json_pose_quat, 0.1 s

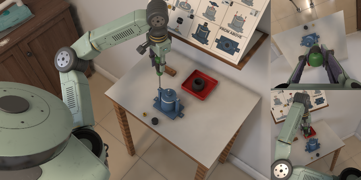R 661 48 275, 1 1 -100, 31 95 1, 31. Base. Camera 140 -396 1064, 38 45 -81, 66 -74 -10
{"arm": {"position": [0.661, 0.048, 0.275], "rotation": [0.003, 0.155, 0.988, 0.007], "gripper": 0.031}, "base": [0.000, 0.000, 0.000]}

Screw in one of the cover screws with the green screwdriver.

{"arm": {"position": [0.662, 0.048, 0.277], "rotation": [0.002, 0.156, 0.988, 0.006], "gripper": 0.000}}
